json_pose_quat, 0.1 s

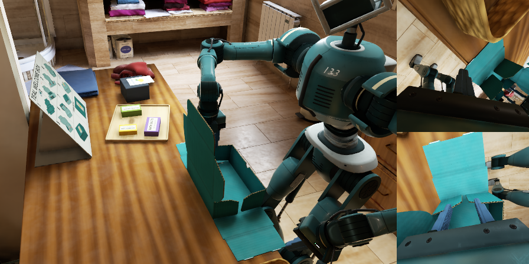R 453 -72 82, -2 0 -100, -100 -3 2, 52. L 373 349 23, 27 -53 -80, 50 -63 59, 0. Base. Camera 831 822 778, -30 -78 -55, -94 34 3
{"right": {"position": [0.453, -0.072, 0.082], "rotation": [0.008, 0.716, -0.698, -0.008], "gripper": 0.052}, "left": {"position": [0.373, 0.349, 0.023], "rotation": [0.312, 0.902, 0.294, 0.049], "gripper": 0.000}, "base": [0.000, 0.000, 0.000]}

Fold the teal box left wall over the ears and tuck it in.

{"right": {"position": [0.452, -0.072, 0.072], "rotation": [0.012, 0.717, -0.697, -0.010], "gripper": 0.054}, "left": {"position": [0.374, 0.348, -0.009], "rotation": [0.318, 0.899, 0.297, 0.050]}}
